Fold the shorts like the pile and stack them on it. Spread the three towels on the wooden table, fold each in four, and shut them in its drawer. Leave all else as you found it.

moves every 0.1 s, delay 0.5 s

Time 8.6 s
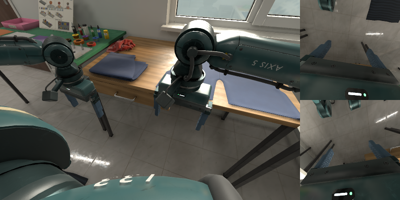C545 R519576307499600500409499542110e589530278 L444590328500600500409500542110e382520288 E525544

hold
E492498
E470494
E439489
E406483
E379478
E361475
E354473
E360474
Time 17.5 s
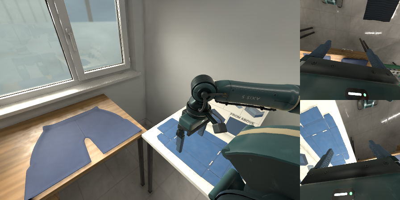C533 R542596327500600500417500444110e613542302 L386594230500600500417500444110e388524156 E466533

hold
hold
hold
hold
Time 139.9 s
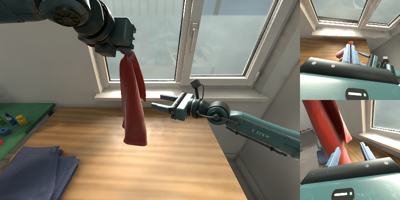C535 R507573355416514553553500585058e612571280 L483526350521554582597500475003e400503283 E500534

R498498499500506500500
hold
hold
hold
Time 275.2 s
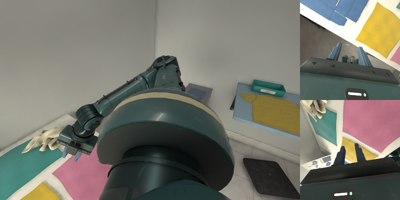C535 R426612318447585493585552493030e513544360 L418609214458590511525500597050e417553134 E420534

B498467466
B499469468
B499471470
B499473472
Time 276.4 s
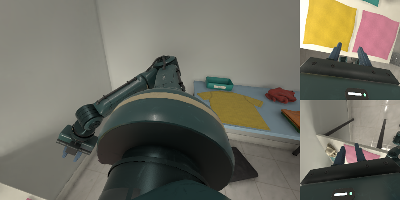C535 R426612318447585493585552493030e514544360 L418609214458590511525500597050e417553135 E420534

hold
hold
hold
hold
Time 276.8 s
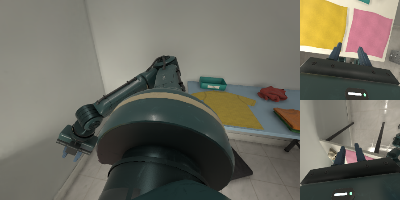C535 R426612318447585493585552493030e515544361 L418609214458590511525500597050e416553136 E420534

hold
E506500
E525500
E554501
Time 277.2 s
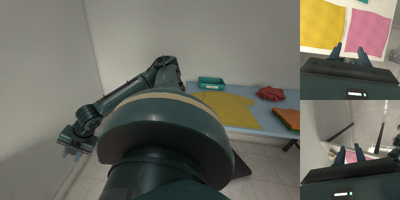C535 R426612318447585493585552493030e516544362 L418609214458590511525500597050e416553137 E420534

E586501
E614502
E636502
E649502
E653502
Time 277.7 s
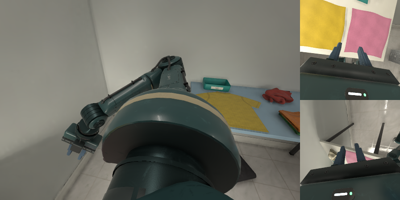C535 R432612323447585496584552488030e524544360 L418609218459590514531500595050e411553142 E424534

E646502
E630502
E606502
E575501
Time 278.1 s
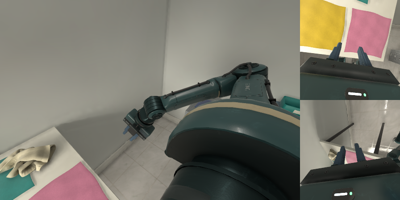C535 R486611344452585522568552449030e585544333 L424609259470590532573500569050e381553196 E453535

hold
hold
hold
hold
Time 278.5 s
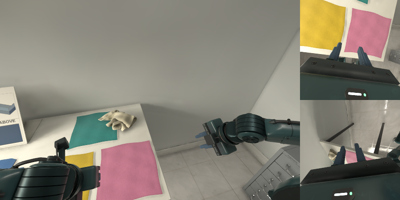C536 R557611330474585546525552419030e631544263 L457609298495590543599500513050e385553272 E488535

hold
hold
hold
L504501509
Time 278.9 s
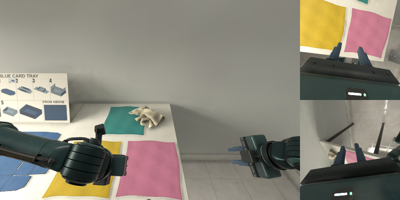C536 R576611317483585551509552415030e635544237 L472609305503590543600500493050e396553293 E500535

L510503520501501500500
L514504528501502500500
L516504533502502500500
L517504536502502499500
L518504536502502499500
L518505535502502500500
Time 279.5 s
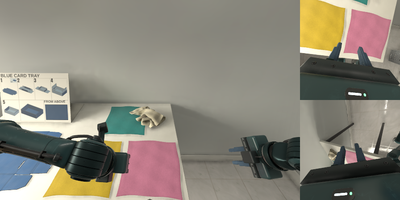C536 R576611317484585551508552415030e635544237 L473609308503590544600500493050e397553294 E500535

L518505535502502500500
L517505536502502499500
L517505536502502499500
L517504535502502500500
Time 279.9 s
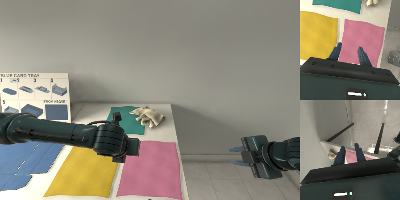C536 R576611317484585551508552415030e635544237 L480611323505589546599500490050e402553298 E500535

L518504535502502500500
L518505536502502499500
L517505536502503499500
L517505535
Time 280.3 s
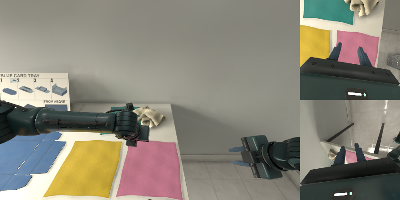C536 R576611317484585551508552415030e635544237 L488613339506588548599500487050e410554302 E500535

L517504534502502500500
L514503527
L509503518501501499500
L504502509
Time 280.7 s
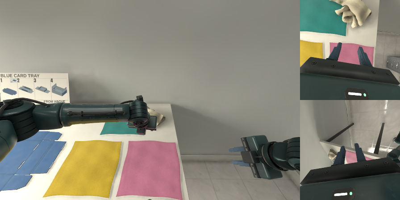C536 R576611317484585551508552415030e635544237 L496616355508587549599500484050e420555305 E500535

hold
hold
L500500500
R499500501 L498499499
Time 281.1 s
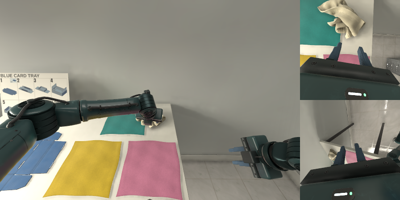C536 R576611317484585551508552415030e635544237 L503617368509586551598500481050e430557308 E500535

R490500509500496497500 L488496494498495496500
R481500517501492494504 L476492489495491491500
R477500521501491493500 L472490487494489489500
R477499521501492493500 L472490487494489489500e465496490
R478499520501492494500 L473490488494489489500
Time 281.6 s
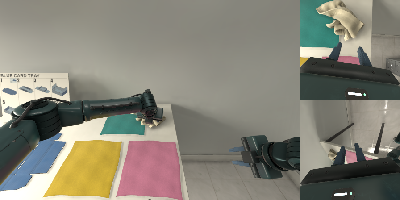C536 R576611317484585551508552415030e635544237 L503617370510585551598500481050e432557308 E500535

R478500520501491494500 L474490488494489489500
R478500519501491493500 L475491488494489489500
R479500519501491493500 L476491488494489489500
R479500518500491493503 L477491489494489489500
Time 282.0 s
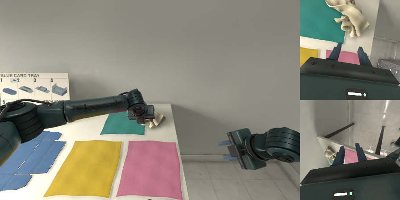C536 R568611324485586550522552417034e634552246 L494614365515587547599486495050e421557305 E500535

R479500518501492493500 L478491489494489490500
R480500518501492494496 L479492490494489490500
R481500517501491494497 L480491491494489489500
R480500516501491493500 L482491491494489489500
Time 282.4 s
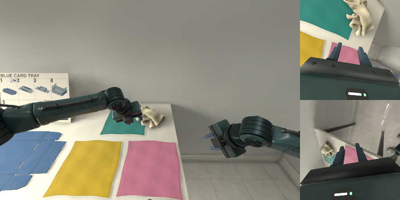C536 R559611333487586549538550422034e628561261 L482610360522588542594470514050e406556300 E500535

R480500516501491493500 L484492491494489489500
R481500516501491494500 L486492493494489489500
R482500515501492494500 L487492494494490489500
R482500515501491494500 L488493494493491490500
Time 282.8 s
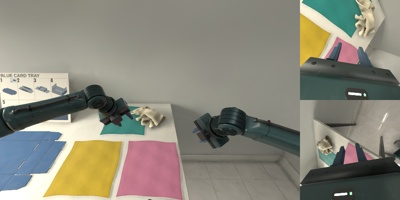C536 R550611341490587548553546428033e620566273 L472606355530587539584457532050e395556292 E500535

R482501515501490494500 L489493493492492491500
R482502514501490494500 L490493493491492491500
R482503514502490494500 L489493494491492491500
R483504514502491494500 L489493494491493491500
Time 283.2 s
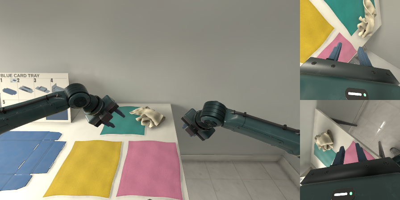C536 R541611348492588548567540437034e611568283 L466602351538585537569447550050e387556284 E500535

R483505513502491494504 L490493494491493491500
R483505513502490494500 L490493494491492491500
R483506513501490494500 L491493494492492491500
R483508513501490494497 L491493495492493491500
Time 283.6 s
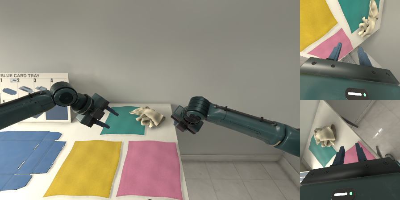C536 R533612355493588548579534449034e603568290 L461598348546583532553446565050e382556279 E500535

R483508513502490495500 L492493495491493491500
R483509512502490495500 L492493495491493491500
R484509511501490494500 L493493495492492491500e495495492
R484510511501490494500 L494493496492492491500
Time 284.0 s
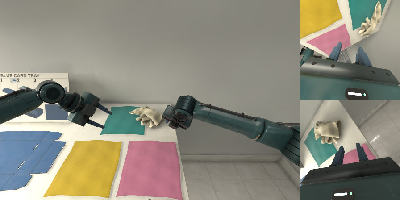C536 R525614361494587549588527462038e595568296 L456595345554580527537449578050e379555274 E500535

R484511511502490494500 L494494496491493491500
R485511511502490494500 L495494497491493491500
R485511511502490494500 L495494497492492491500
R485512510501490495500 L497494497492492491500
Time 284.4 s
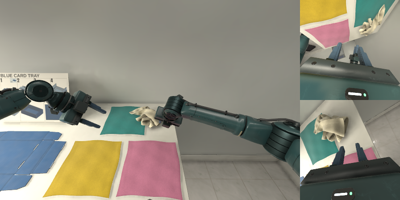C536 R517618366494587550595520477035e586568300 L452592343562575523521456587050e376555269 E500535

R485512510501490495504 L498494498491493491500
R486512510502491494500 L498494499491493491500
R487512508502491494500 L499495499492493492500
R492507504501494497497 L500497500495495495500
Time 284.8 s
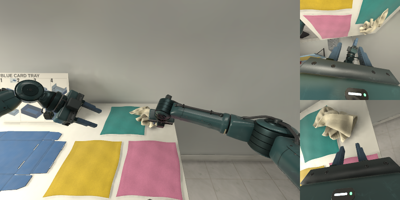C536 R511623371495586551599511492035e578568303 L450589342569569521505466594050e374554266 E500535

R498502501
hold
hold
hold
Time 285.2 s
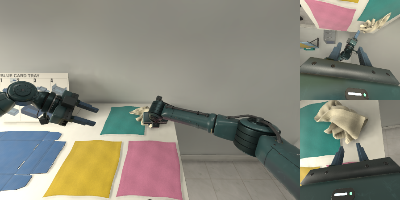C536 R504629375495585552600502507039e569569305 L449587341575562521490480597050e373554263 E500535

hold
R498504503499504500500
R497509506498509500500
R496514508498512500500
R496516510498514499500
R497517510498512499500
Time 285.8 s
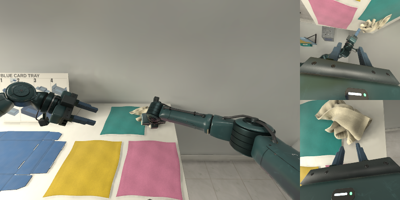C536 R503630376494585552599500511036e567570305 L449586341576561522486483598050e372554262 E500535

R498517509498508500500
R499514507
R500509504500501500500
R501504502501501500500
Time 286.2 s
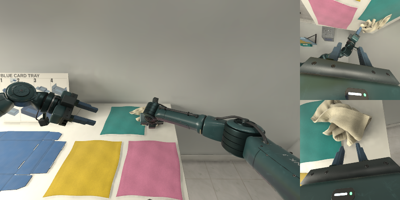C536 R502634378500586550600500499036e559571305 L449586341576561522486483598050e372554262 E500535

R500501501
hold
hold
R500500500
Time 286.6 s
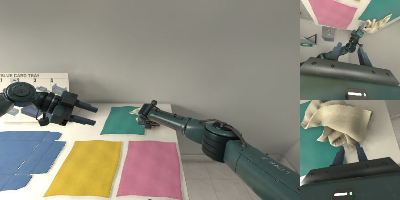C536 R501641382507588547599500486036e546573303 L449586341576561522486483598050e372554262 E500535

hold
hold
hold
hold
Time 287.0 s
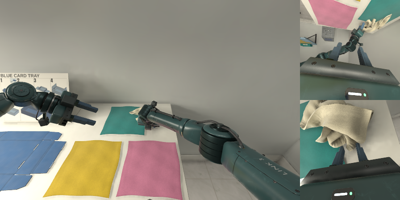C536 R501642383507588548599500485036e545573303 L449586341576561522486483598050e372554262 E500535

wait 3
R500501501
hold
R500501500
R500501501
R500502501
hold
R501501501500500500494
R501501501
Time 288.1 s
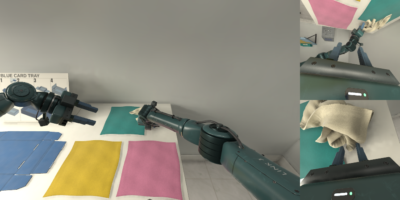C536 R501642383507588548599500485036e545573303 L449586341576561522486483598050e372554262 E500535

R500502501
hold
R500501500500500500490
R500501501500500500490
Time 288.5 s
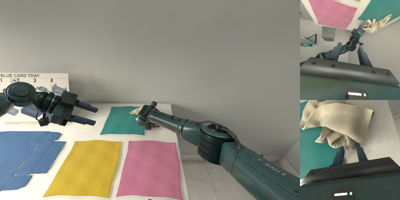C536 R501643383507588548599500485036e544573303 L449586341576561522486483598050e372554262 E500535

R500502501500500500503
hold
R500501501500500500490
R500501501500500500490
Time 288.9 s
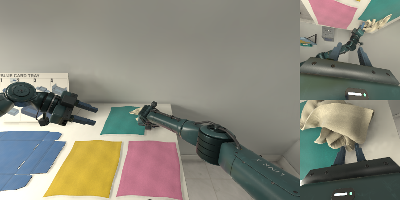C536 R501644384507588547599500485030e543573302 L449586341576561522486483598050e372554262 E500535

R500501501
R501502501500500500504
hold
R500502500
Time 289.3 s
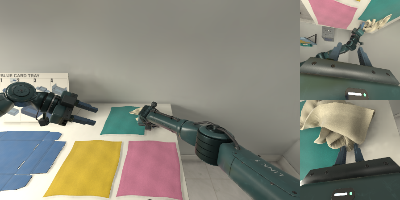C536 R501644384507588547599500485024e542574302 L449586341576561522486483598050e372554262 E500535

R500502500500500500491 L500500500
R500502500500500500491
R501502500500500500493
R503502500500500499504
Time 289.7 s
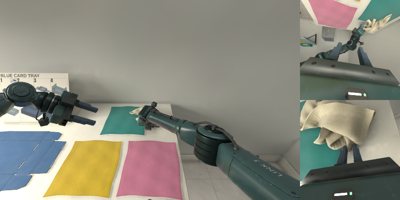C536 R501645385507588547599500485018e541574302 L449586341576561522486483598050e372554262 E500535

R502502500499500499497
R500502500499500500494
R501502500
R503502500500500499503
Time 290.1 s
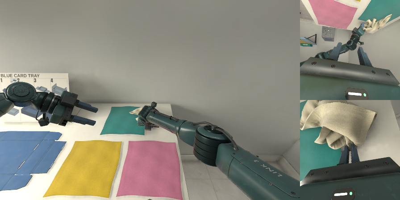C536 R500645385507588548599500486008e541574302 L449586341576561522486483598050e372554262 E500535

R502502500500500499495
hold
hold
hold
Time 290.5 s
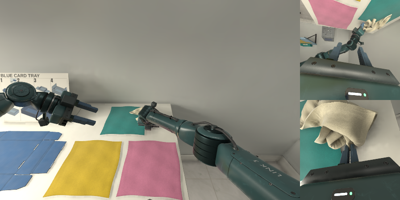C536 R501645385506588547599500486005e541574302 L449586341576561522486483598050e373554262 E500535

hold
hold
hold
hold
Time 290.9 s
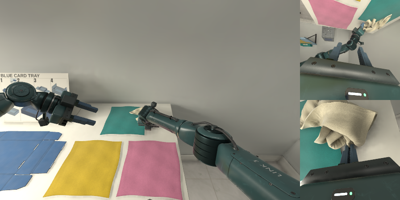C536 R500645385507588548599500486004e541574302 L449586341576561522486483598050e372554262 E500535

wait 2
R503493499501500500500
R503483498502500499500
R502472497503499499500
R501466495504498500500
R502465495504498500500
R502465495504498499500
R501464495504498499500
R501464496504497500500
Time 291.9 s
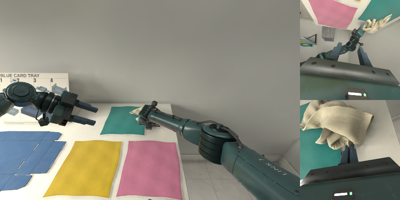C536 R501641384507587549599500486004e546573303 L449586341576561522486483598050e372554262 E500535

R502464497505497500500
R502465497505497500500
R501464497505496500500
R501464497505496499500e512482503
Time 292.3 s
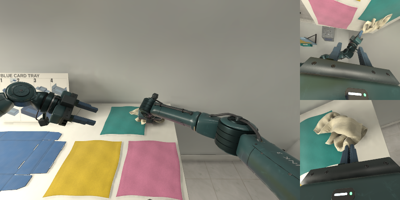C536 R502626382506583555599500489004e557568306 L449586341576561522486483598050e372554262 E500535

R501464498505497499500
R501464497505497500500
R501463497505496500500
R501464497505496500500
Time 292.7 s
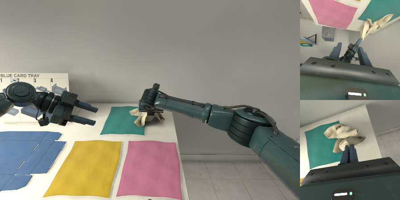C536 R503610380504579561600501493004e565562307 L449586341576561522486483598050e372554262 E500535

R502464497505496500500
R502464497505497500500
R502464497505497500500
R501464496505496500500
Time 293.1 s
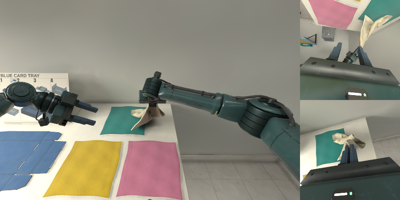C536 R503593379501574567600500499004e570555308 L449586341577561522486483598050e372554262 E500535

R502465495505496500500
R502466494505497500500
R502466493503497500500
R503466492502497500500
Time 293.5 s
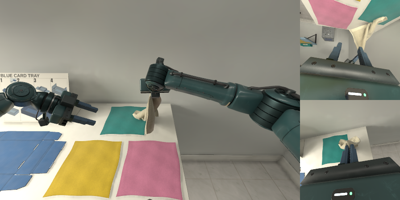C536 R504577377497568573600500504004e575548308 L449586341576561522486483598050e372554262 E500535

R503467490502497500500
R503467490
R504467489501498500500
R504467487502497501500
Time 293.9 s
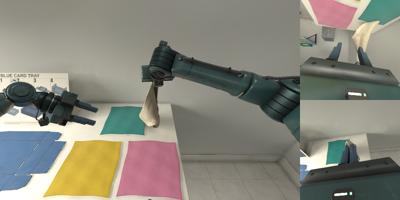C536 R505561375493562578600500510004e578542307 L449586341576561522486483598050e372554262 E500535

R504467486502497501500
R505467486502497500500
R505468485
R504469484501498500500
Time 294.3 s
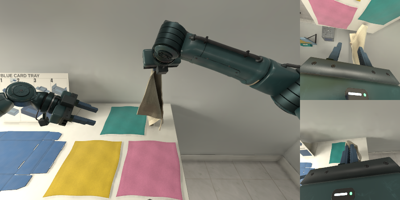C536 R506546371490560579599500513004e581535306 L449586341576561522486483598050e372554262 E500535

R504468483502497501500
R505468482502497500500
R506468482501497500500
R505470483501498500500
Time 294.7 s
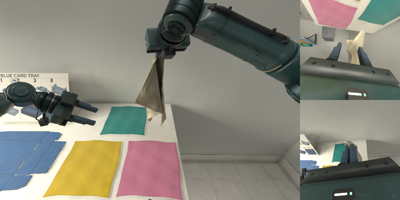C536 R509530364486558580598500518004e584527304 L449586341576561522486483598050e372554262 E500535

R504477486501498500500
R503484490
R502492495501499500500
hold
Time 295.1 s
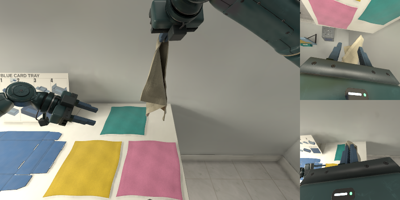C536 R510518357483556581598500521004e586522302 L449586341576561522486483598050e372554262 E500535

hold
hold
hold
hold
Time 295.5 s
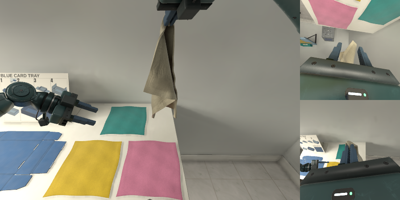C536 R512507350480555581597500524004e587517300 L449586341576561522486483598050e372554262 E500535

hold
hold
hold
hold
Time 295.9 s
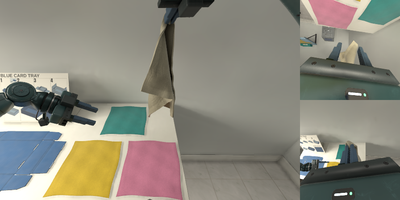C536 R513507350480554582597499524004e587517300 L449586341576561522486483598050e372554262 E500535

hold
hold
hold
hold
